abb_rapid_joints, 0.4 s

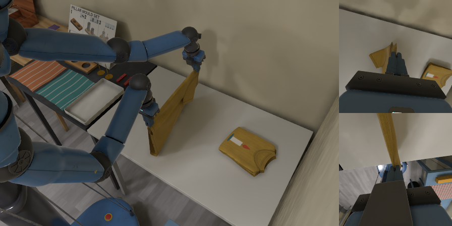R joints -44 22 91 -1 -111 7, 434 115 241, 4 1 -100, 59 -81 2, 3. L joints 9 54 33 -6 -72 -152, 752 347 243, 23 13 -97, 58 -81 3, 4. Torso joints 836. Base. Camera 307 -615 1129, 19 63 -75, 93 -35 -6
T_ROB_R: MoveAbsJ [-43.7,21.7,90.8,-1.4,-110.5,7.3], vmax, fine, tool0;
T_ROB_R: g_MoveTo 3.5;
T_ROB_L: MoveAbsJ [9.3,53.9,32.5,-5.6,-72.2,-152.3], vmax, fine, tool0;
T_ROB_L: g_MoveTo 3.6;
Set_torso [836.1];
Set_base [0.0,0.0,0.0];

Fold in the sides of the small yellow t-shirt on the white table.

T_ROB_R: MoveAbsJ [-43.5,21.6,93.2,-3.5,-111.6,2.0], vmax, fine, tool0;
T_ROB_R: g_MoveTo 0.6;
T_ROB_L: MoveAbsJ [11.0,50.2,41.9,-4.5,-77.6,-150.4], vmax, fine, tool0;
T_ROB_L: g_MoveTo 0.0;
Set_base [0.2,0.1,0.0];
